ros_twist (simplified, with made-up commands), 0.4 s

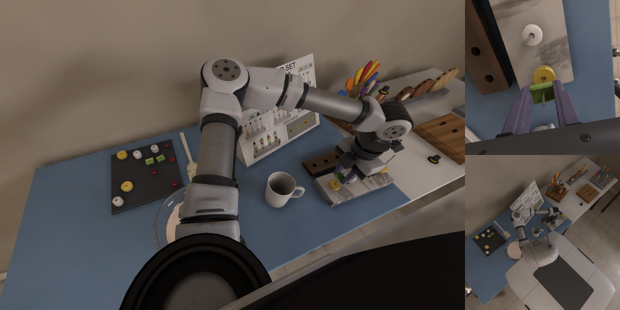R 401 -457 105, 1 0 -100, -100 5 -1, 27. Base. Head -22 52. Camera 240 -28 607, 57 -23 -79, -38 -93 0

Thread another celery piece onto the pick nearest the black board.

twist: {linear: {x: -0.001, y: 0.000, z: -0.062}, angular: {x: 0.00, y: 0.00, z: 0.00}}
gripper: {position: 0.025}
cmd_vel: {linear: {x: 0.000, y: 0.000}, angular: {z: 0.000}}
head: {pan: 0.00, tilt: 0.00}
